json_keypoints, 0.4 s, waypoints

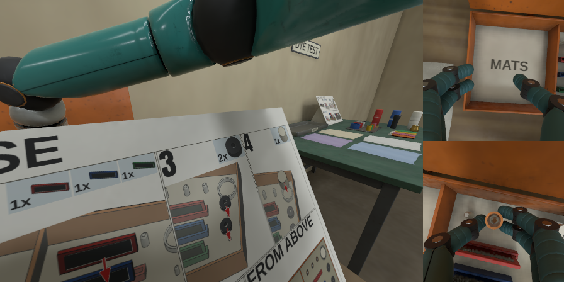R 630 67 93, 47 11 -88, 25 -97 1, 14, tips 0 -17 145, 12 14 146, -12 15 147. L 503 361 222, 42 -1 -91, 1 -100 1, 52, tips 0 35 146, 12 -34 147, -12 -34 147. Base. Head -34 18. Camera 185 -53 286, 78 -54 -31, -56 -83 0
{"right": {"points": [573.3, 53.8, 198.4, 625.6, 83.4, 93.1, 634.0, 50.9, 93.6], "thumb": [0.0, -16.5, 145.0], "index": [11.5, 13.7, 146.4], "middle": [-11.5, 14.5, 146.8]}, "left": {"points": [453.2, 362.0, 331.1, 503.9, 325.5, 222.5, 502.9, 397.1, 221.6], "thumb": [0.0, 34.9, 145.9], "index": [11.5, -33.6, 146.8], "middle": [-11.5, -34.0, 146.7]}, "base": [0.0, 0.0, 0.000], "head": [-0.600, 0.316]}

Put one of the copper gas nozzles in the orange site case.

{"right": {"points": [574.3, 54.5, 196.7, 626.8, 76.8, 90.7, 631.9, 57.3, 91.0], "thumb": [0.0, -10.5, 142.9], "index": [11.5, 9.2, 144.3], "middle": [-11.5, 8.8, 144.9]}, "left": {"points": [453.1, 362.1, 331.0, 503.8, 325.4, 222.5, 502.8, 397.4, 221.5], "thumb": [0.0, 35.1, 145.9], "index": [11.5, -33.3, 146.8], "middle": [-11.5, -33.4, 146.7]}, "base": [-0.2, -0.2, 0.000]}
